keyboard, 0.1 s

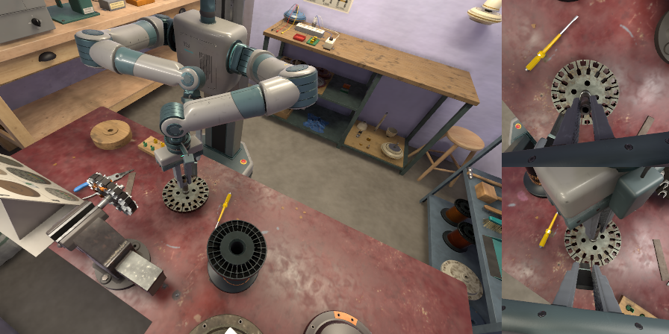R -128 619 567, 3 91 -42, -100 6 6, 25. L -144 645 471, 0 100 0, -78 0 -63, 19. Base. Camera 747, 10 75 65, 99 -13 0

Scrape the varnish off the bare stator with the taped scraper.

R> d3 s1 e2 x9 L> a1 q8 x19
